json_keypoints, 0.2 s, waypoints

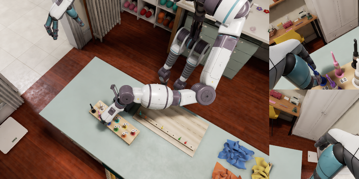R 750 -291 587, 0 0 -100, 98 -20 0, 119, tips 21 -13 152, 30 130 154, 6 130 155. L 842 17 112, 8 -13 -99, -99 -10 -7, 10, tips 25 -36 153, 23 -80 155, 9 -54 82. Base. Camera 1027 415 1242, -35 -33 -87, -70 72 1
{"right": {"points": [750.4, -291.8, 706.7, 681.8, -277.5, 587.0, 817.9, -305.5, 586.4], "thumb": [21.4, -13.5, 151.9], "index": [29.9, 129.6, 153.6], "middle": [5.8, 130.3, 154.5]}, "left": {"points": [832.4, 32.4, 231.0, 826.9, 15.4, 111.3, 857.1, 18.5, 113.4], "thumb": [24.8, -36.4, 153.1], "index": [23.3, -80.2, 154.7], "middle": [8.7, -54.4, 82.2]}, "base": [0.0, 0.0, 0.000]}

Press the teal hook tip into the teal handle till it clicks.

{"right": {"points": [751.5, -291.6, 705.6, 682.8, -277.3, 586.0, 818.9, -305.3, 585.2], "thumb": [21.3, -13.4, 152.0], "middle": [5.7, 130.2, 154.5]}, "left": {"points": [832.7, 31.8, 230.6, 825.4, 16.2, 110.7, 858.0, 19.6, 112.7], "thumb": [22.9, -34.8, 153.1], "index": [23.2, -81.1, 154.7], "middle": [8.6, -54.3, 88.9]}}
